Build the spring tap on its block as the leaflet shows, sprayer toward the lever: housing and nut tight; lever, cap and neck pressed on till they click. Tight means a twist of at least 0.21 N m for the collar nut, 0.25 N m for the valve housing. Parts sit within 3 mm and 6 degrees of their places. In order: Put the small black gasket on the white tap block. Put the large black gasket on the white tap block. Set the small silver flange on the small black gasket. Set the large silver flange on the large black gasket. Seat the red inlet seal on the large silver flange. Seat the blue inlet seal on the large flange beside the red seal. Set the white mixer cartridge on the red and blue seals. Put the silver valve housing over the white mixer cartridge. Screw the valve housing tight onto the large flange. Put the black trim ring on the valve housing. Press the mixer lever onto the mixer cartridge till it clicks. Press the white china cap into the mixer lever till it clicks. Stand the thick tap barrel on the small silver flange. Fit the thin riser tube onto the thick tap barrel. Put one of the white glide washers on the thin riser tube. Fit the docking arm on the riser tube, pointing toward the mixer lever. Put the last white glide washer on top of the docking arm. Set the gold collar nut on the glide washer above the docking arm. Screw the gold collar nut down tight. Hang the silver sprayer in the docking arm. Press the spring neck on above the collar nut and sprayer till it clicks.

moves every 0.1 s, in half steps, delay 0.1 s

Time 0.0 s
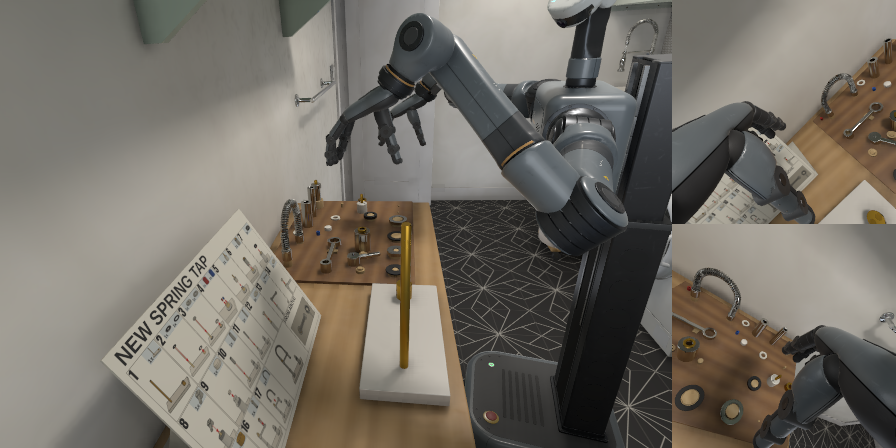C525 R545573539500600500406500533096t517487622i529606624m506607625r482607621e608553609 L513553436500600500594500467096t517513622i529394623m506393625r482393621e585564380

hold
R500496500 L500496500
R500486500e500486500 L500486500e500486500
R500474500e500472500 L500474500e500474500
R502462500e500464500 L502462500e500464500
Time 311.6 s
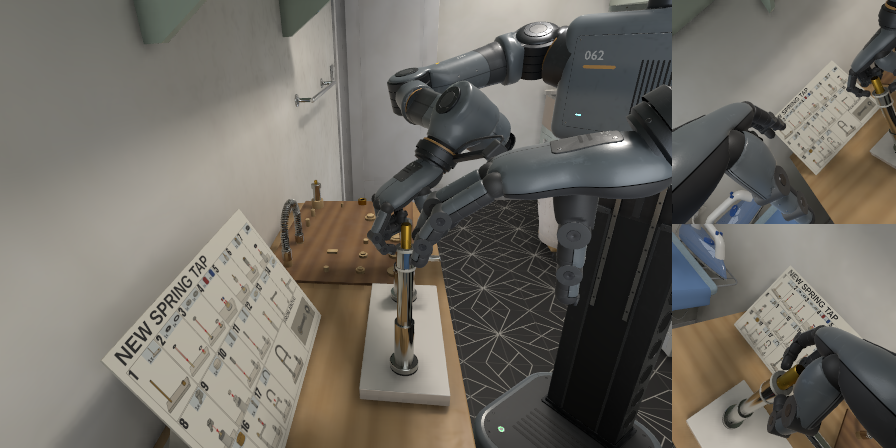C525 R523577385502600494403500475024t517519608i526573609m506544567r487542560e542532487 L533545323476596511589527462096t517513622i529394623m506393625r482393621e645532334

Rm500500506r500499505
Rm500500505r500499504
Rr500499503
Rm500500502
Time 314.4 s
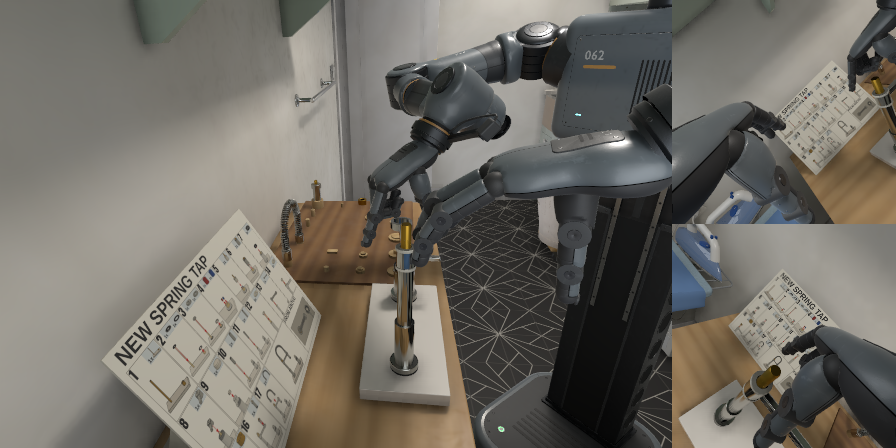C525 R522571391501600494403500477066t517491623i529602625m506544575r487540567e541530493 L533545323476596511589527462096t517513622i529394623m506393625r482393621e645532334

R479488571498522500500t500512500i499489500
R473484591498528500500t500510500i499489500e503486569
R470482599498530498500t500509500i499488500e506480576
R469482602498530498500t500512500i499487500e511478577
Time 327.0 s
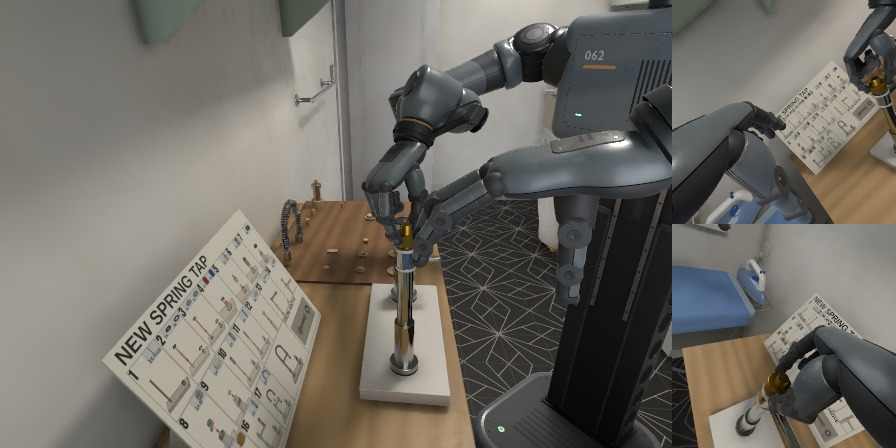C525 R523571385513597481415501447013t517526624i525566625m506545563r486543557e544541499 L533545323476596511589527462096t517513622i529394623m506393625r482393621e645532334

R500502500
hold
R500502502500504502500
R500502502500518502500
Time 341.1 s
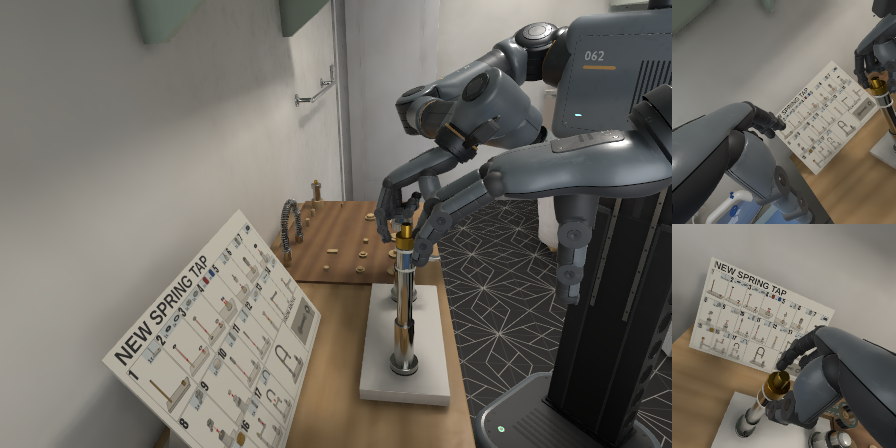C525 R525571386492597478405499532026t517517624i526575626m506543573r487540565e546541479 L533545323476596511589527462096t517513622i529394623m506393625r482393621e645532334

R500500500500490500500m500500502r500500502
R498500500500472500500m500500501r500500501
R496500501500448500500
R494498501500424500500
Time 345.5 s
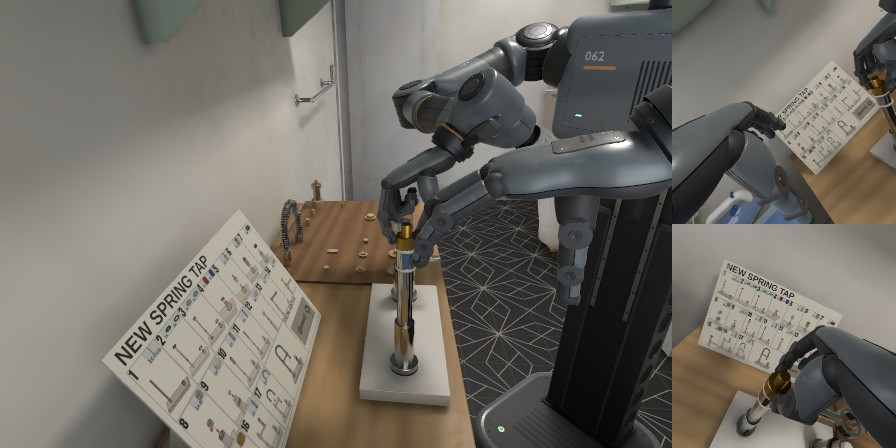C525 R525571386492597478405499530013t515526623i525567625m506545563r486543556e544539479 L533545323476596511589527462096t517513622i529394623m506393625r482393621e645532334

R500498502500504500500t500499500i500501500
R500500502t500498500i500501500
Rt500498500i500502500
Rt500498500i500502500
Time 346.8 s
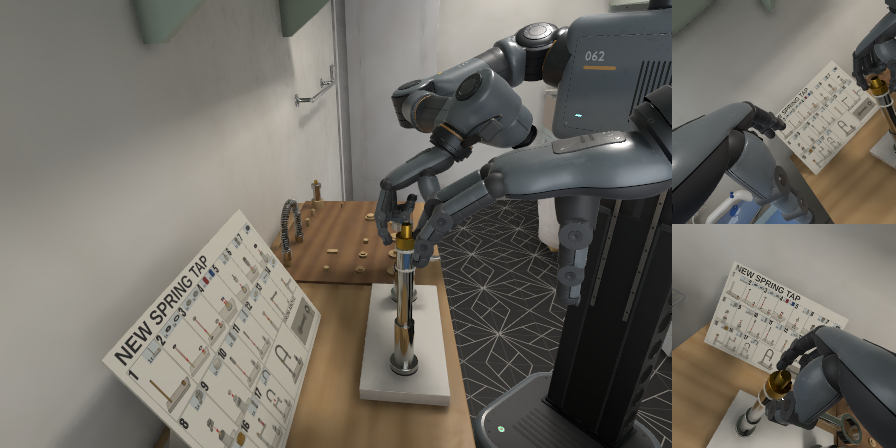C525 R524571386499597477400500505026t517517623i526575625m506544574r487540566e543537489 L533545323475596511589527462096t517513622i529394623m506393625r482393621e645532334

R494500499500406500500
R493500497498408500500e495474560
R493498495498408498500
R495498495500408498500
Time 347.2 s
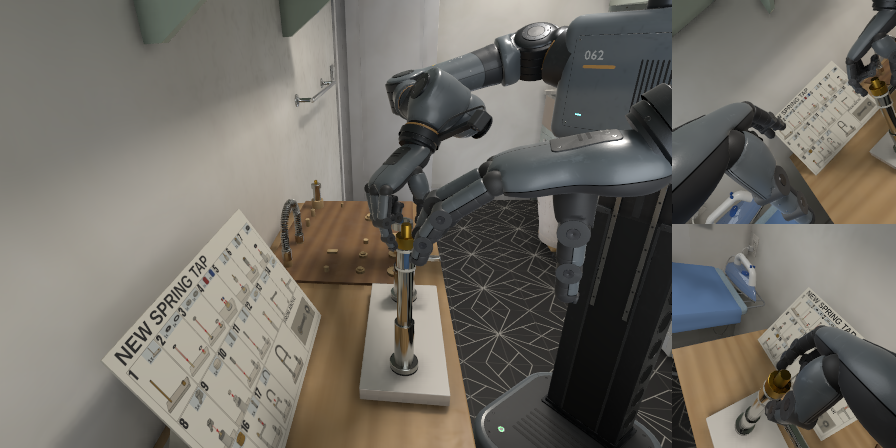C525 R523572386514597483420501439026t517517623i526575625m506544575r487540566e541531502 L533545323475596511589527462096t517513622i529394623m506393625r482393621e645532334

R495496495500410500500
R495496493498412500500
R497496493498414498500
R500498492500412498500
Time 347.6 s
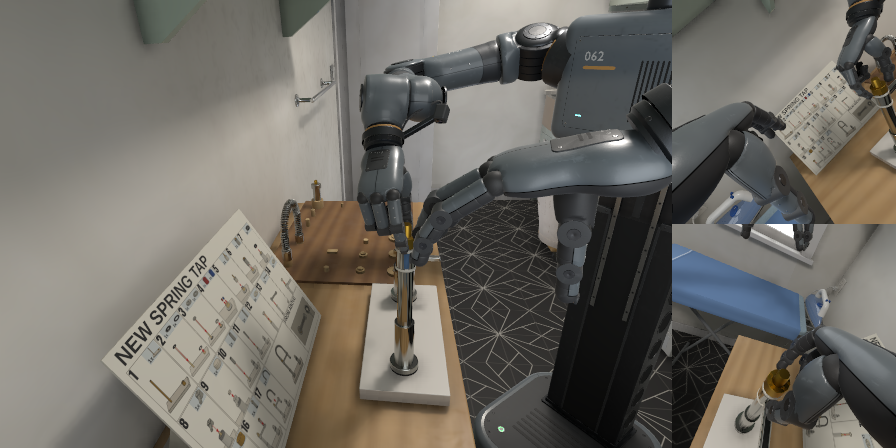C525 R522572385522597497477502403026t517517623i526575625m506544575r487540566e540528496 L533545323475596511589527462096t517513622i529394623m506393625r482393621e645532334

R502498491500408498500
R504498491500414498500
R505498493500430500500
R504498497500452500500t500503500i500496500
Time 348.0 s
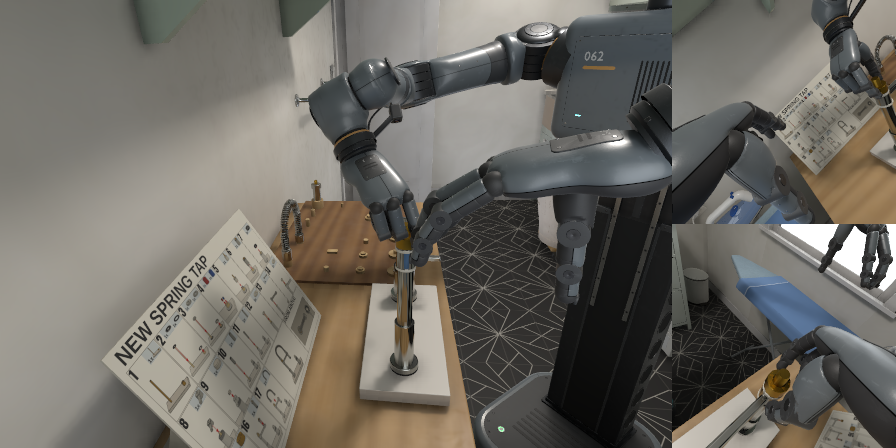C525 R523572384522597511540501409026t517517623i526575625m506544575r487540566e542527476 L533545323476596511589527462096t517513622i529394623m506393625r482393621e645532334

R502498500500476500500t500505500i500494500
hold
Rt500504500i500494500
R500500502t500503500i500494500
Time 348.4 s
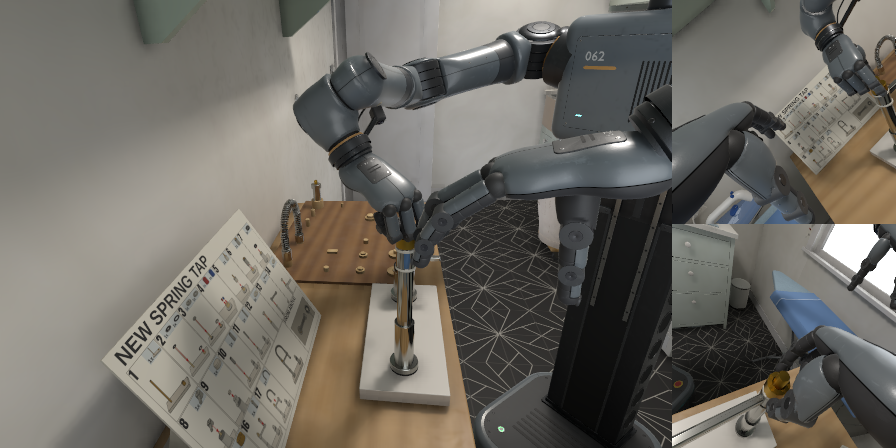C525 R523571384520597514555501416019t517522623i526570625m506544575r487540566e543526472 L534545323475596511589527462096t517513622i529394623m506393625r482393621e645532334

Rt500503500i500499499
Rt500503500i500500499
Rt500505499i499491498
Rt501514497i499481495m500500497r500500498
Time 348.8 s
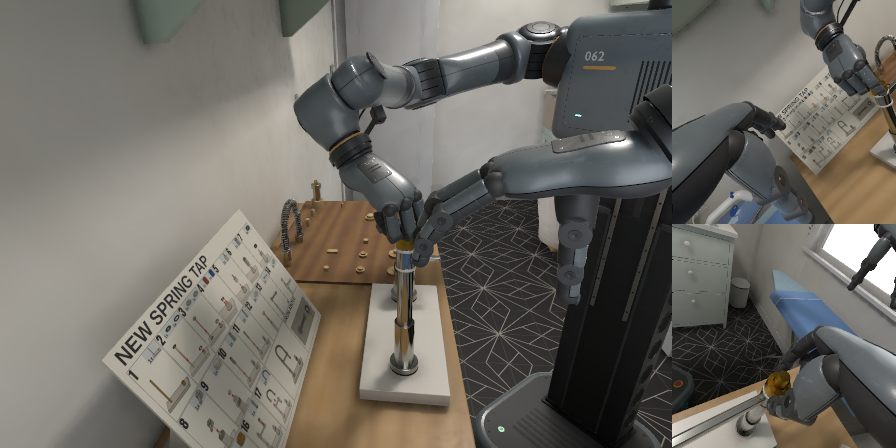C525 R523571384519597514554502416017t517524624i526569625m506544575r487540566e543526472 L533545323475596511589527462096t517513622i529394623m506393625r482393621e645532334

Rt501516496i498479494r500500497
R498500500500506500500t501514496i498482494m500500497
R496500503500524502500t502517495i498480493m500500497r500500497
R495500505500544502500t503520494i498478492m500500497r500500497
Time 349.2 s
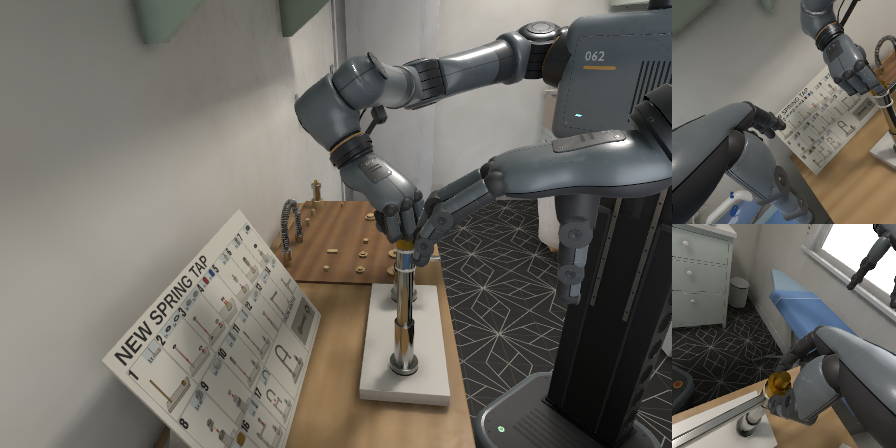C525 R523571384520597514551502414015t516524623i525566625m506544572r487540564e542527475 L534545323475596511589527462096t517513622i529394623m506393625r482393621e645532334

R493500507500568500500t504523494i498476491m500500497e486506588
R494500509500586500500t505524493i498474490m500500497r500500497e489496602
R496500509498590500500m500500497
R498502509498590498500t505523493m500500497r500501497
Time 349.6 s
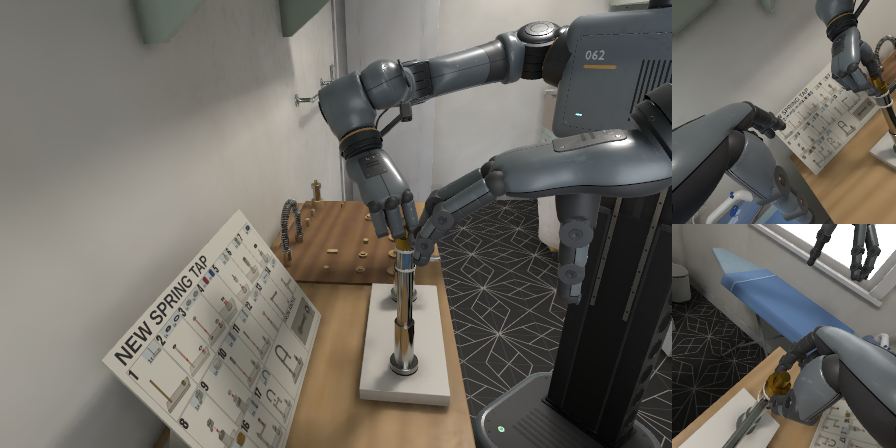C525 R523572384523597502499503400013t515526623i525566625m506544568r487540560e540527494 L534545323475596511589527462096t517513622i529394623m506393625r482393621e645532334

R500502510498592498500m500500497e507520556
R502502510500592500500e510536533
R503500507500592500500t506523493m500501498r500501498e508530509
R505502507498592500500
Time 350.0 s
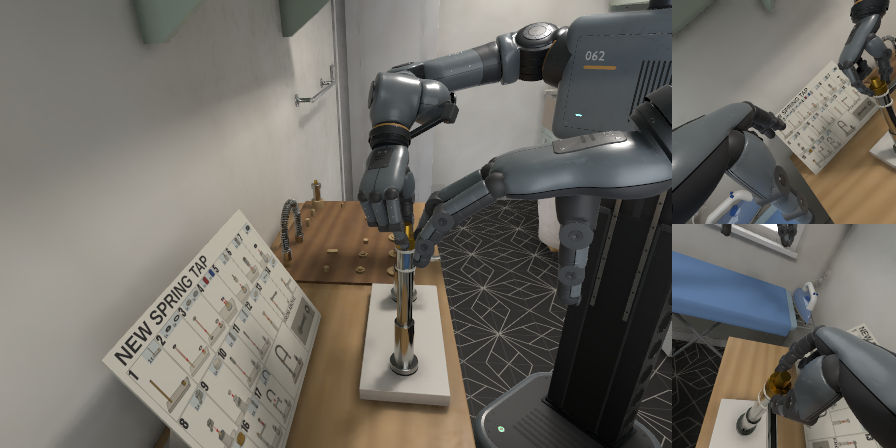C525 R523572385519597487435502424013t514526623i525566625m506544565r487541558e542532502 L533545323475596511589527462096t517513622i529394623m506393625r482393621e645532334

R505502507498592502500
R507500505500592502500
R509500502502592500500e502510426
R507500503500586500500e503500422
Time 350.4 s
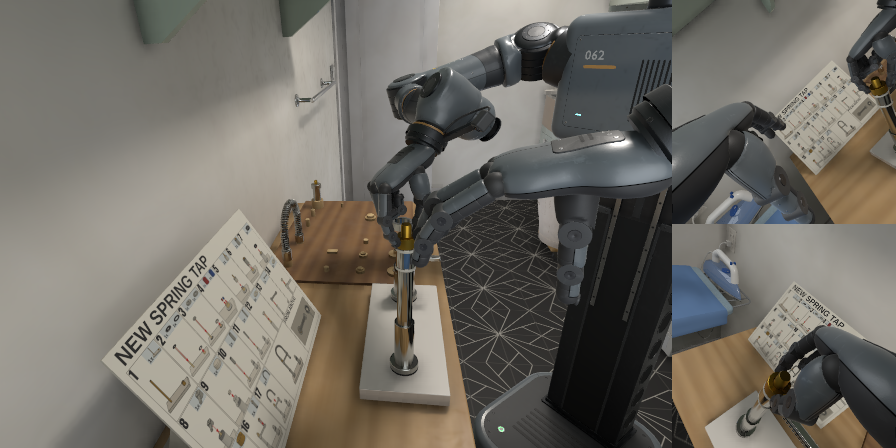C525 R524571385504597477401500485013t515526623i525566625m506545564r487542556e543537490 L533545323476596511589527462096t517513622i529394623m506393625r482393621e645532334

R507500503500570500500
R507500503502550500500t507523492r500501500
R504500501502526500500
hold
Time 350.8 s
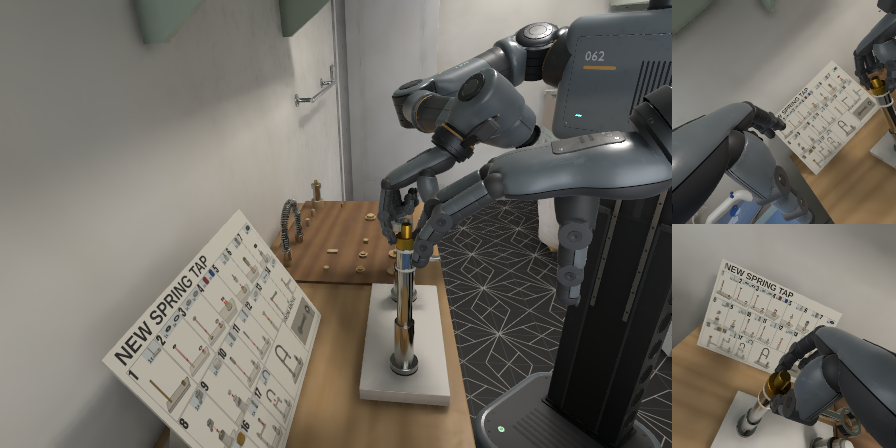C525 R524571386492597478405500531013t515526623i525566625m506545564r486542556e544538479 L533545323476596511589527462096t517513622i529394623m506393625r482393621e645532334

hold
Rt507521494i498476490
Rt505516496i499482494
Rt501505499i499495499
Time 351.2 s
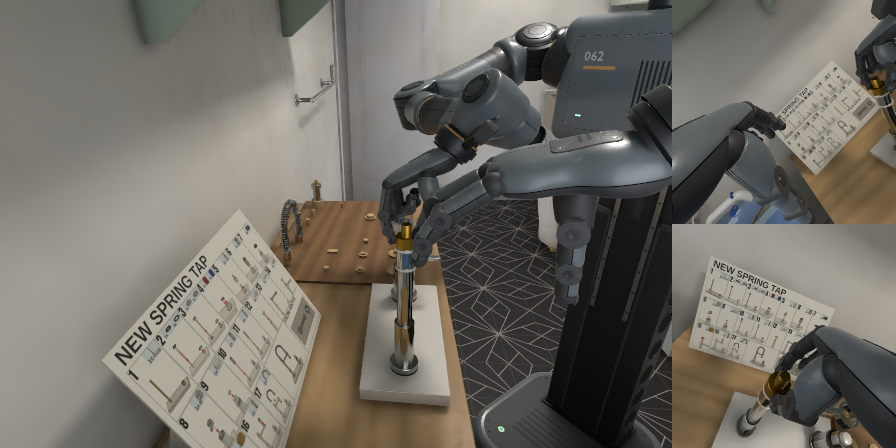C525 R524571386492597478405500532014t516525623i525566625m506545564r486543556e545538479 L533545323476596511589527462096t517513622i529394623m506393625r482393621e645532334

Rt499500500i500501500
Rt499499500i500501500
R500500502t500498500i500501500
Rt500498500i500501500
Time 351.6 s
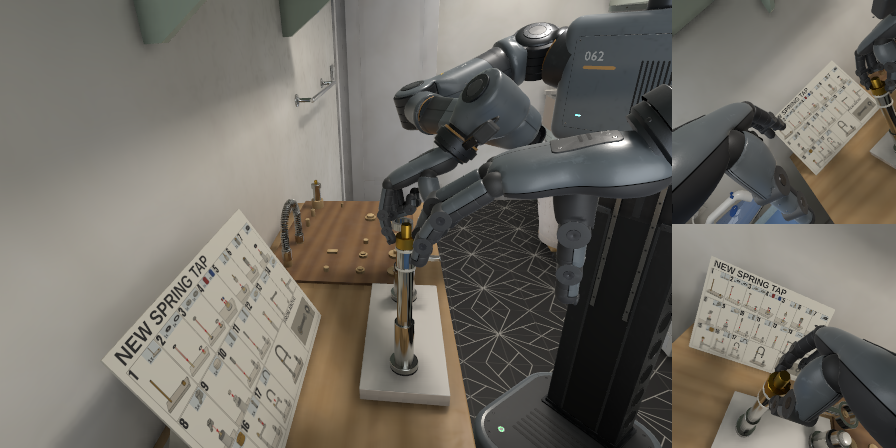C525 R525571386492597478405500532018t515523623i525569626m506545564r486543556e544538479 L533545323475596511589527462096t517513622i529394623m506393625r482393621e645532334

Rt501494500i501506500m500499502r500499502
Rt501493500i501508499m500499506r500499505
Rt501495500i500506499m500500506r500499505
Rm500500506r500499505
R500500500500496500500m500500506r500499505
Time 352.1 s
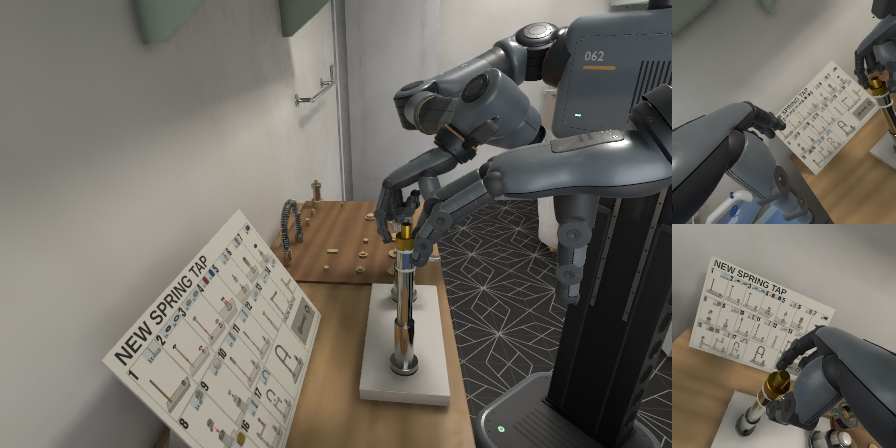C525 R525571386492597478405500532027t516517623i526576625m506544569r487542561e544538479 L533545323476596511589527462096t517513622i529394623m506393625r482393621e645532334

R498500500500478500500t501500501r500499505
R496500501500458500500i500499501e488486545
R496498501500434500500i500499500
R494498501500416500500m500500501
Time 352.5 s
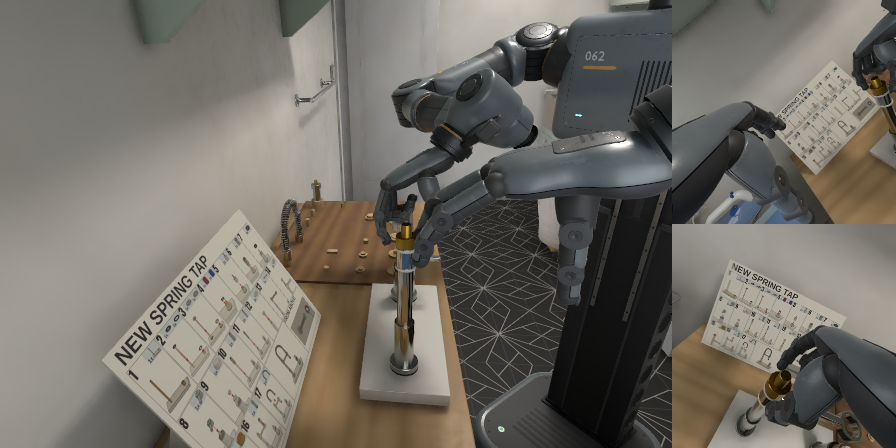C525 R524571385498597477400500509027t517517624i526576625m506544574r487540566e542536488 L533545323475596511589527462096t517513622i529394623m506393625r482393621e645532334

R494498501500408500500e493476579
R494498499498406498500
R493498495498406498500
R495500495498408500500
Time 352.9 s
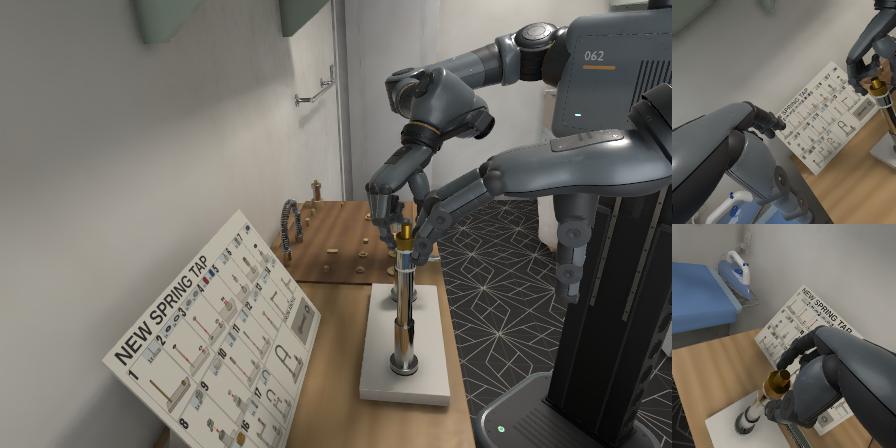C525 R523572386514597482418502443026t517517624i526575625m506544575r487540566e541531501 L533545323475596511589527462096t517513622i529394623m506393625r482393621e645532334

R495498495498410500500
R495496493500412498500
R497496493500412498500
R498498492500410500500
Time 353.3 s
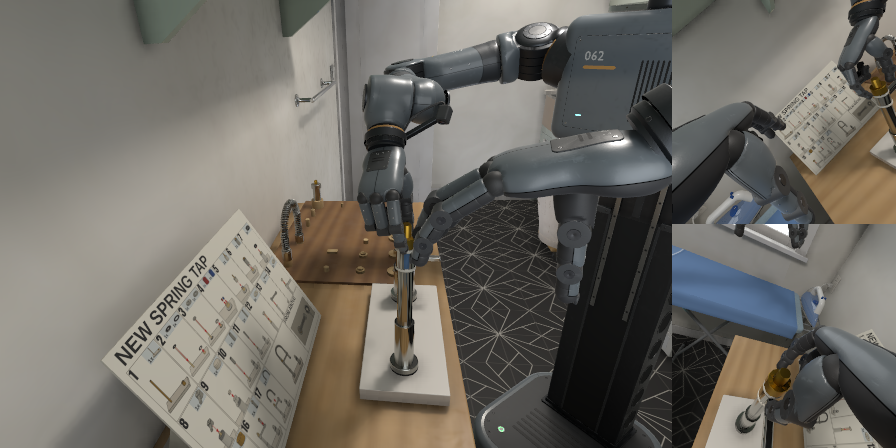C525 R522572385523597496472502404026t517517624i526575625m506544575r487540566e540527497 L533545323475596511589527462096t517513622i529394623m506393625r482393621e645532334

R500498490500408500500
R502498489500410498500
R505498493500424498500
R506498497500446500500t500502500i500499501
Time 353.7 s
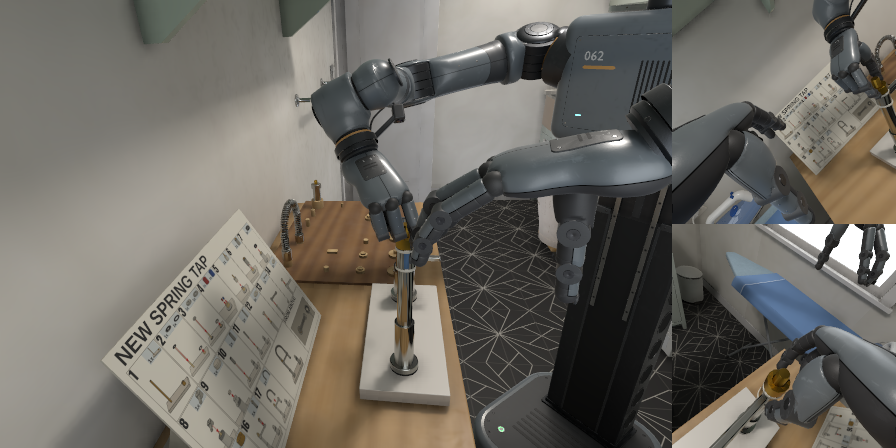C525 R523572384522597511539502408026t517517624i526575625m506544575r487540566e542527477 L533545323476596511589527462096t517513622i529394623m506393625r482393621e645532334

R504498499500470500500t500505500i500496501
Ri500496500
Rt500505500i500493500
Rt500505500i500493500
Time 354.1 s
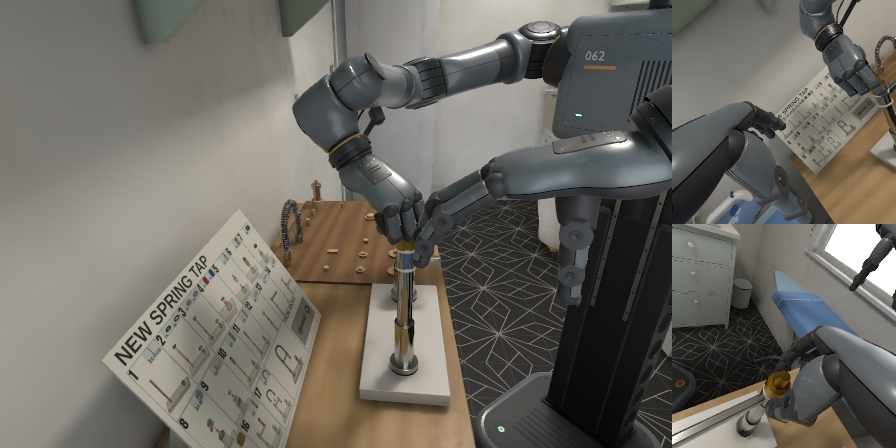C525 R523571384520597515556501417020t517521624i526571625m506544575r487540566e544526471 L534545323475596511589527462096t517513622i529394623m506393625r482393621e645532334

Rt500505500
Rt500505500i500499500
Rt500503499i500494498
Rt501513496i499484495m500500498r500500498
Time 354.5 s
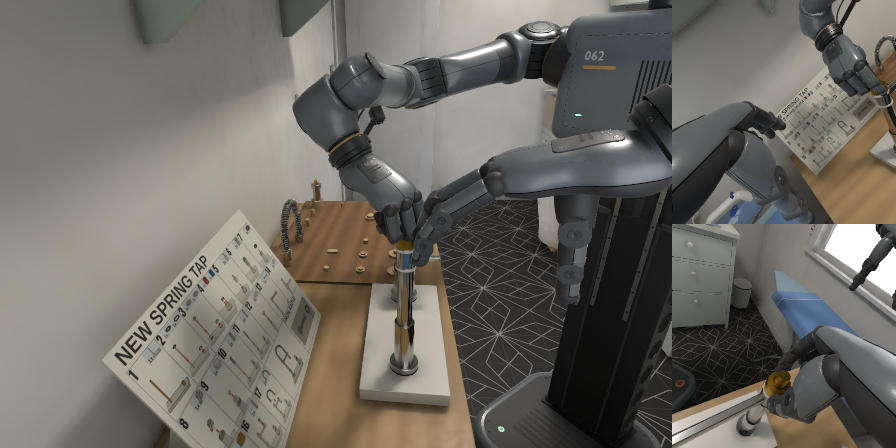C525 R523571384519597515556502417015t517525624i525568625m506544575r487540566e543526471 L533545323475596511589527462096t517513622i529394623m506393625r482393621e645532334

Rt502522493i498475491m500500497r500500497
R498500500500502502500t502522493
R498500502500518502500m500500497r500500497
R497500505500538500500t503524492i498474490m500500497r500500497
R493500505500564500500t505525492m500500497e484504585
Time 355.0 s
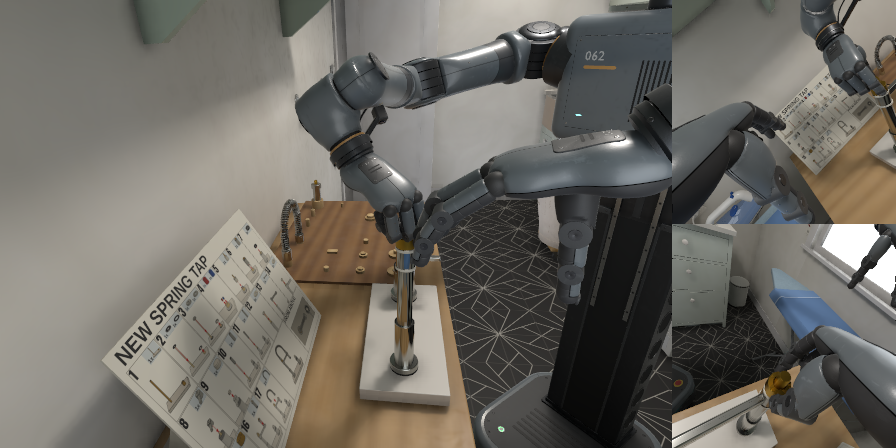C525 R523572384520597513547503412013t515526623i525566625m506544571r487541563e542527477 L534545323475596511589527462096t517513622i529394623m506393625r482393621e645532334

R493500507500584500500i498474489m500500497r500500497e485494603
R496500509498590500500m500500497e493494601
R496500509498590500500e500496586
R498502509498590500500m500500497r500501497e506514562
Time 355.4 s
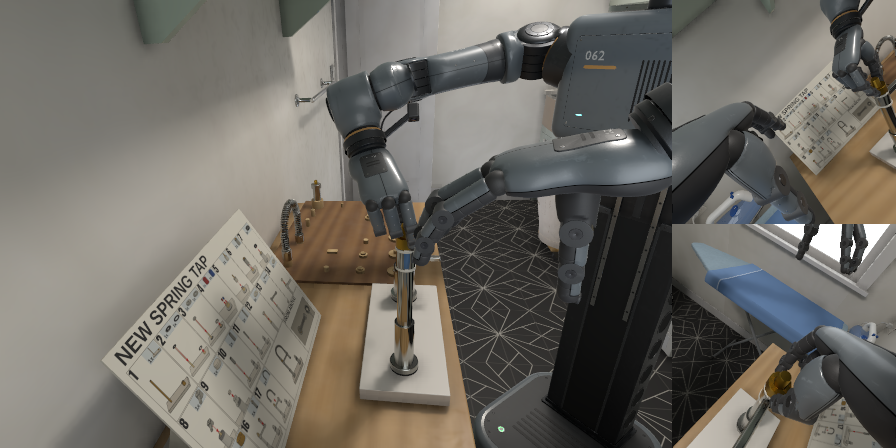C525 R523572385523597500488503401012t515527623i525566625m506544568r487541560e540526497 L534545323475596511589527462096t517513622i529394623m506393625r482393621e645532334

R500500508498590500500e508526541
R502500510498592500500e508528519
R503502507498594500500t507525492m500501498r500501499e505528495
R505500507498594500500e503524473
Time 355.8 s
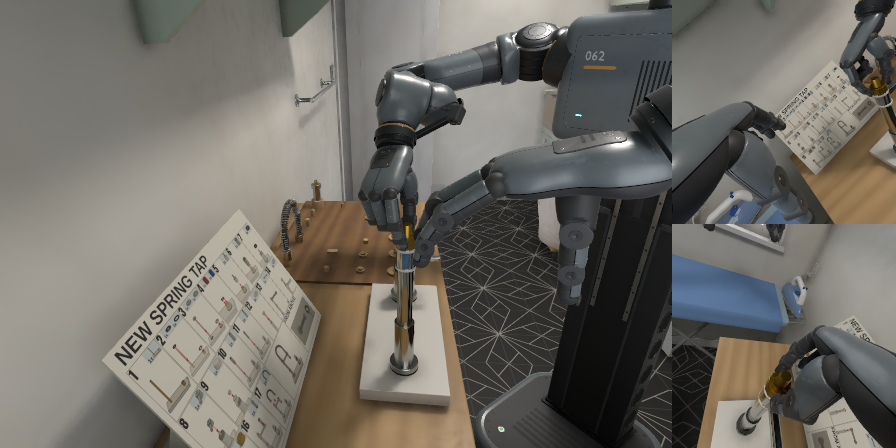C525 R523572385517597484427502431012t515527623i525566625m506544565r487542557e542532501 L533545323476596511589527462096t517513622i529394623m506393625r482393621e645532334

R505500507500592500500
R507500505500594500500
R509500502500594502500e505508420
R507500503502578502500e508502423
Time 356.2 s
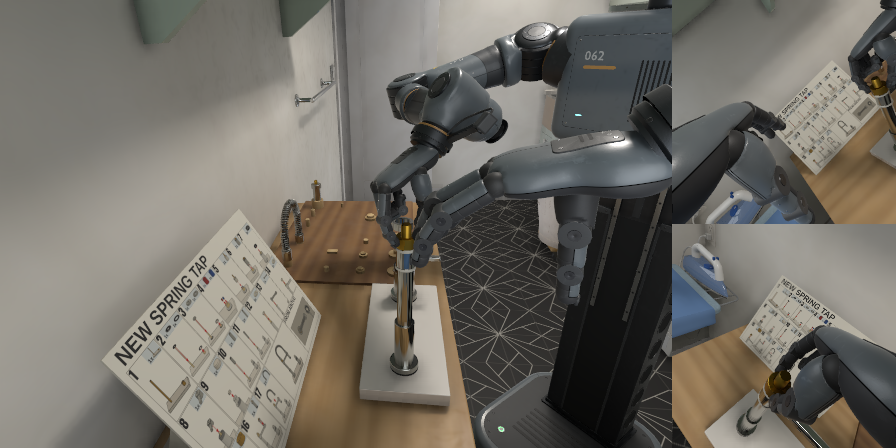C525 R524572386502597476400501496013t516526623i525566625m506545564r486542557e543536488 L533545323476596511589527462096t517513622i529394623m506393625r482393621e645532334

R504500501502560500500t505523493i498476491
R504500501500536500500t502511498i499489497
Rt500499500i500501500
R501500504
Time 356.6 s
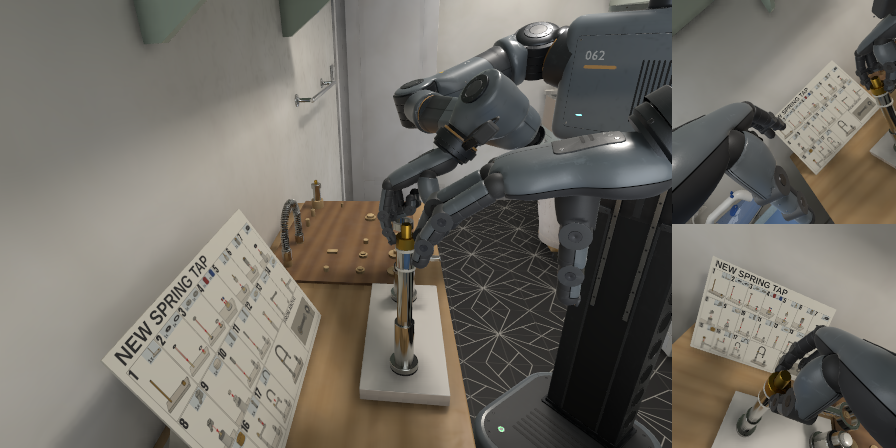C525 R525571386492597477406500534014t516526623i525567625m506545564r486542557e544538479 L533545323476596511589527462096t517513622i529394623m506393625r482393621e645532334

Rt500498500i500501500
Rt500498500i500501500
Rt500497500i500503500
Rt501493500i501508500m500499505r500499504
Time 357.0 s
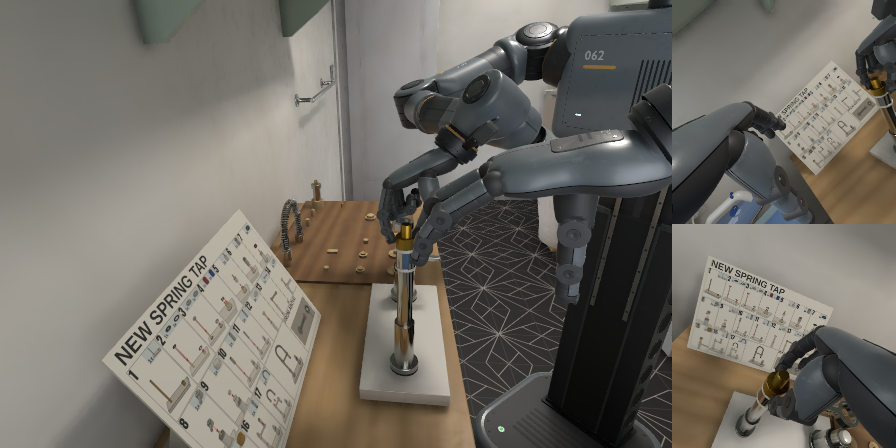C525 R525571386492597478406500533018t516523623i526569625m506545564r486542557e544538479 L533545323476596511589527462096t517513622i529394623m506393625r482393621e645532334

Rt501494500i501507500m500500506r500499505
Rt501496500i501504500m500500506r500500506
Rm500500506r500499506
Rm500499505r500499505
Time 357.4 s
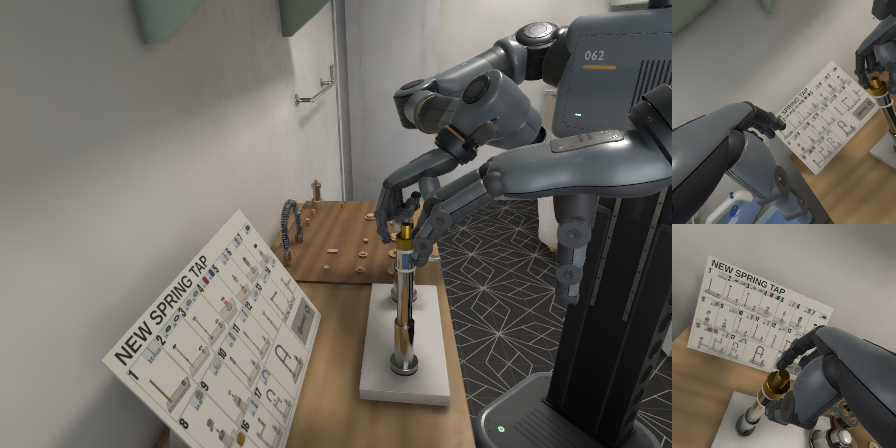C525 R525571386492597478406500533027t517517623i526576625m506545571r487541563e544538479 L533545323476596511589527462096t517513622i529394623m506393625r482393621e645532334

Rm500499504
R498500500500486500500
R498500500500466500500m500500501r500500501
R496500501500442500500e487482558
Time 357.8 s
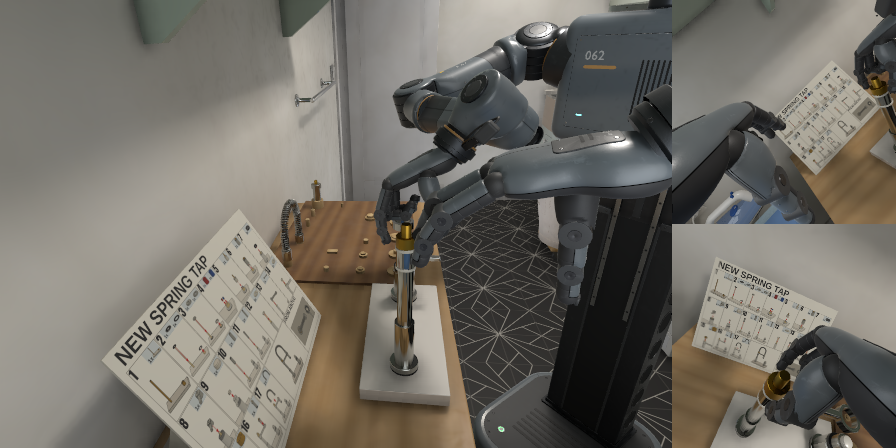C525 R524572386495597477402500521027t517517623i526576625m506544574r487540566e544537483 L533545323475596511589527462096t517513622i529394623m506393625r482393621e645532334

R494500501500422500500
R494498501500410500500
R494498499500406498500e495476570
R493498497500406498500
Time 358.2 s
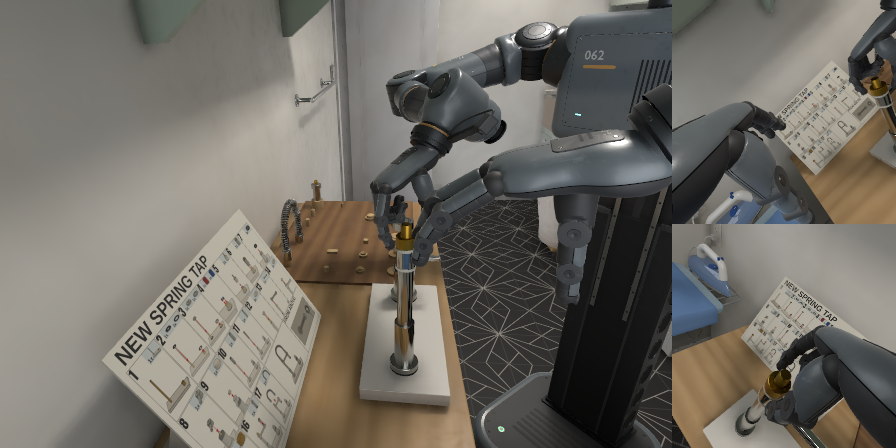C525 R524572386510598480409501458027t517517623i526576625m506544575r487540567e541532498 L533545323475596511589527462096t517513622i529394623m506393625r482393621e645532334

R493498495498406500500
R493498495498408500500
R495496493498414498500
R497496493500416498500
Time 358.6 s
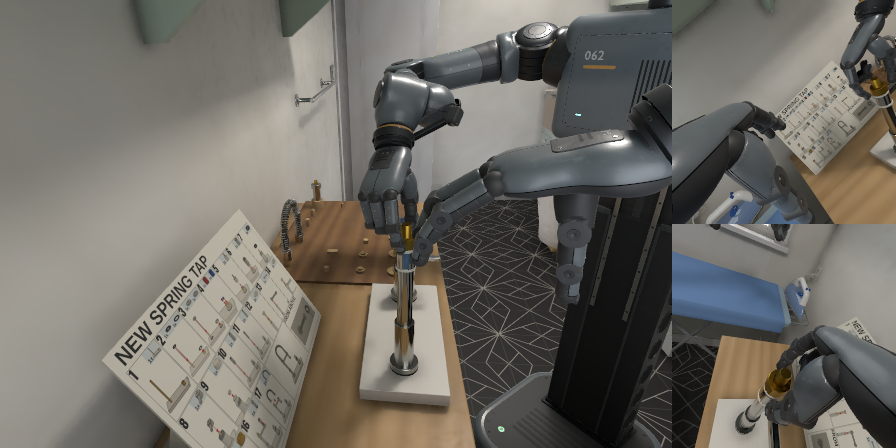C525 R523572385521597492457502410027t517517623i526576625m506544575r487540567e541527501 L533545323475596511589527462096t517513622i529394623m506393625r482393621e645532334

R498498492500412500500
R500498492500410498500
R500498492500408498500
R502498491500416500500
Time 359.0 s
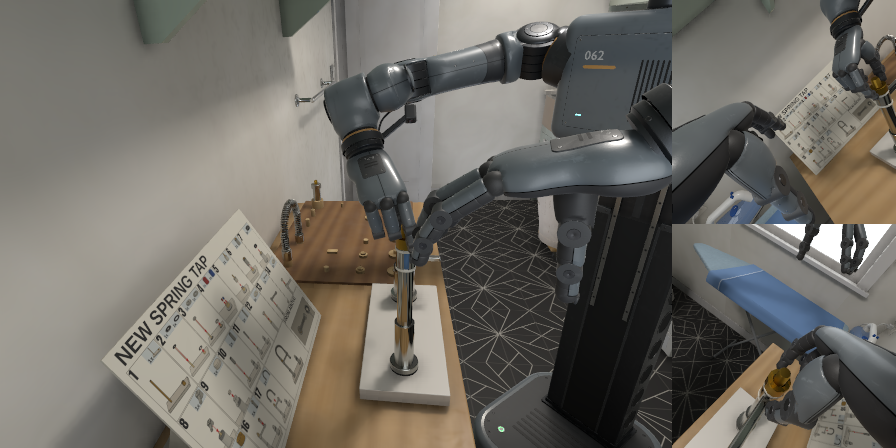C525 R522572385523597507524502403027t517517623i526576625m506544575r487540567e541527485 L533545323476596511589527462096t517513622i529394623m506393625r482393621e645532334

R505498493500434500500
R506498497500456500500t500505500i500494500
R504498501500480500500
Ri500494500
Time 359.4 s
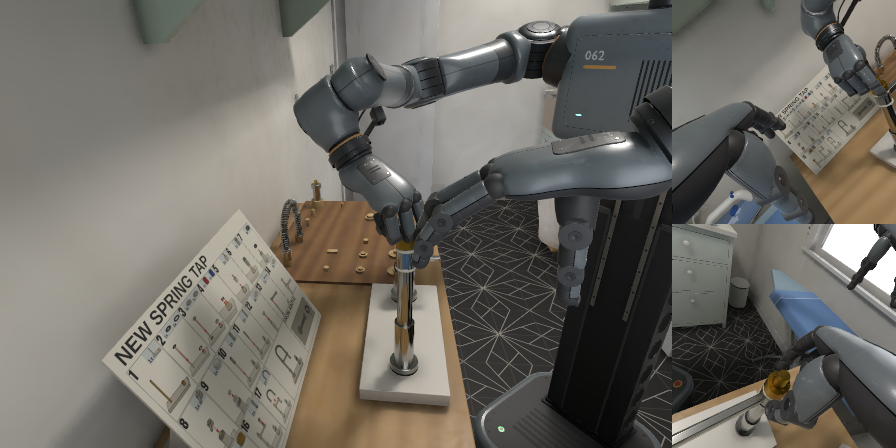C525 R523572384519597515556501417021t517520624i526571625m506544575r487540567e543526471 L534545322475596511589527462096t517513622i529394623m506393625r482393621e645532334

Rt500504500i500493500
R498500500t500504500i500494500
Ri500498499
Rt500504500i500499499
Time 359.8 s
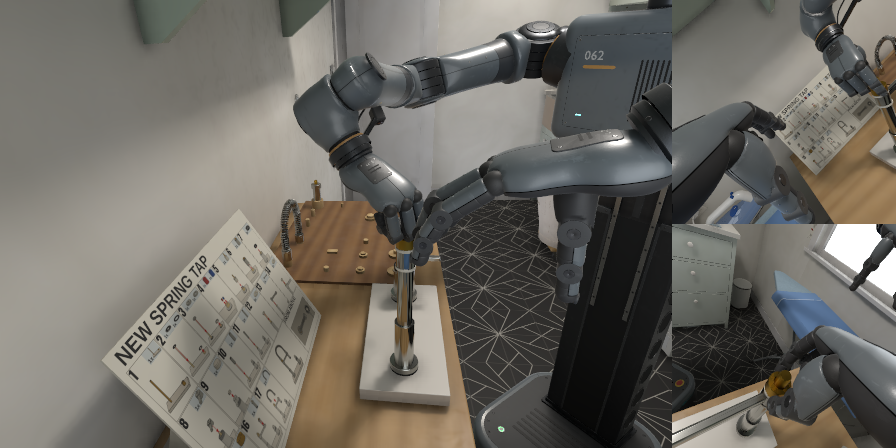C525 R523572384519597515556501417016t517523624i525568626m506544575r487540567e543526471 L533545323475596511589527462096t517513622i529394623m506393625r482393621e645532334

Rt500507498i499489497m500500499r500500499
Rt501516496i498479494m500500497r500500497
Ri498480494
R498500500500508500500t502515496i499480494m500500497r500500497
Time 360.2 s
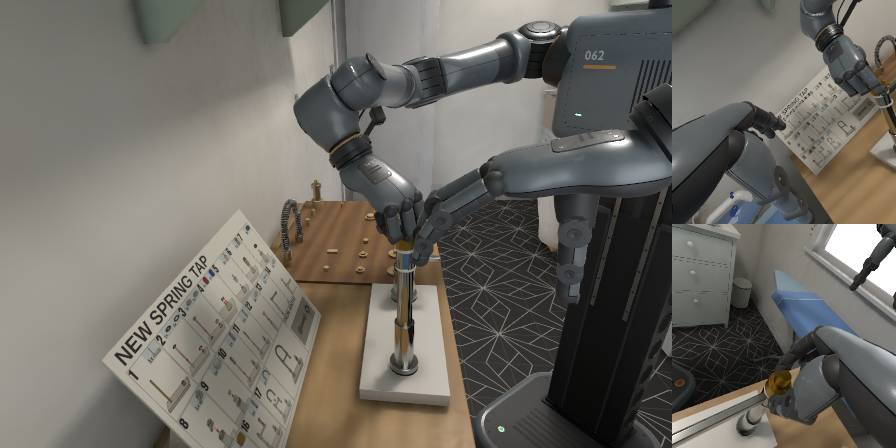C525 R523572384519597515556502417014t516525623i525566625m506544572r487540564e543526471 L534545323475596511589527462096t517513622i529394623m506393625r482393621e645532334

R496500503500528500500t503518495i498479492m500500497r500500497
R495500505500552502500t503521494i498477491m500500497r500500497e483506572
R493500507500574502500t504524493i498475490m500500497r500500497
R494500509500588500500t504525492i498474489m500500497r500500497
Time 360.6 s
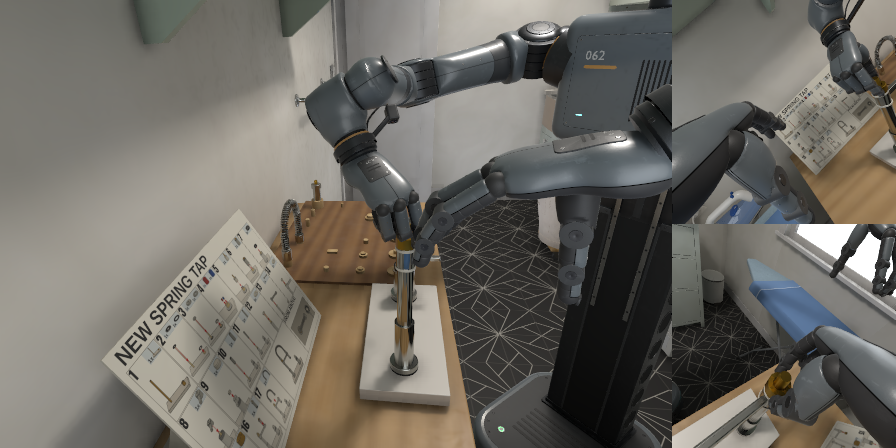C525 R523572384522597508522503403014t516525623i525565625m506544569r487540561e541527485 L534545323475596511589527462096t517513622i529394623m506393625r482393621e645532334

R496500511498588498500m500500497e495488593
R498500511498586500500m500500497r500501497e500486573
R500502510498586500500e506514552
R500500510498586500500m500501498e508530531
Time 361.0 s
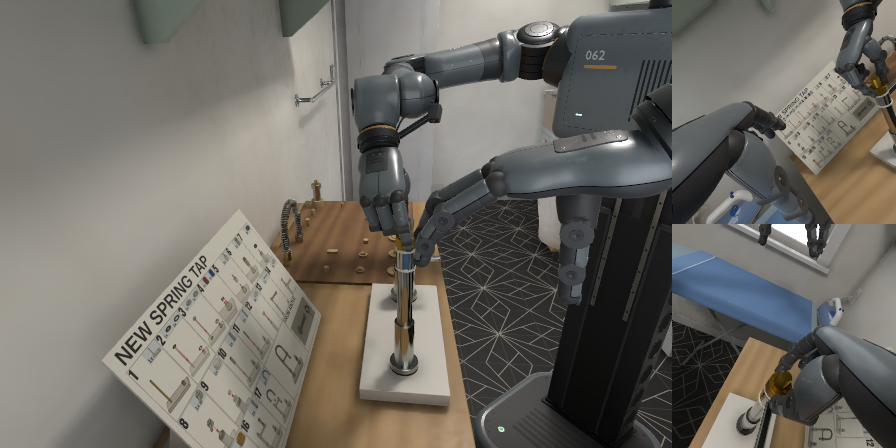C525 R523572385521597492457502410013t515526623i525566625m506544565r487541558e541527501 L534545322475596511589527462096t517513622i529394623m506393625r482393621e645532334

R502500510500588500500
R503502507500592500500t506523493i498473489m500501498r500501499
R505500507498596500500
R507500507498596500500
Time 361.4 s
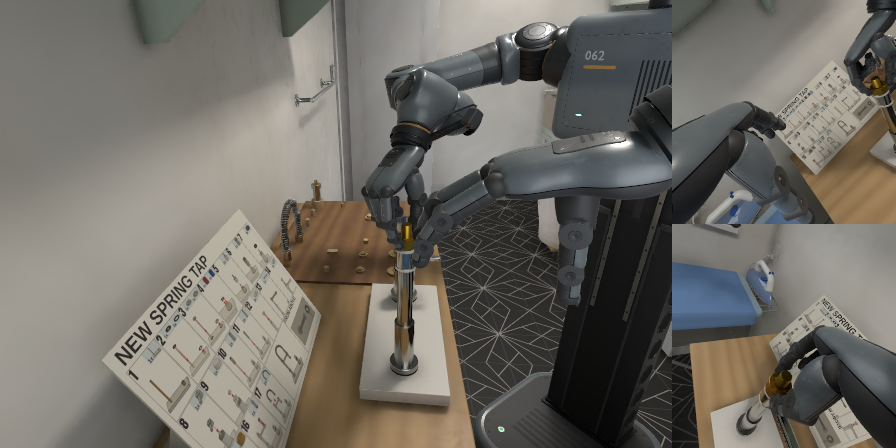C525 R524572385511597479409501458014t515526623i525566625m506545563r487542557e542533498 L533545323476596511589527462096t517513622i529394623m506393625r482393621e645532334

R507500505500594502500e503514428
R509500504502592502500e505502418
R507500503502574502500e508504427
R505500503500552502500
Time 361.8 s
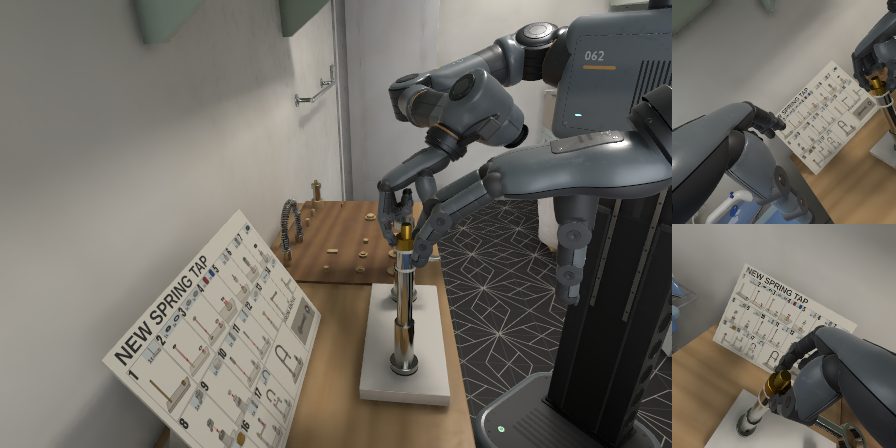C525 R524572386495597477402500521014t516525623i525566625m506545563r486542556e543535483 L533545322476596511589527462096t517513622i529394623m506393625r482393621e645532334

R505500503500528500500
R503500504
hold
hold
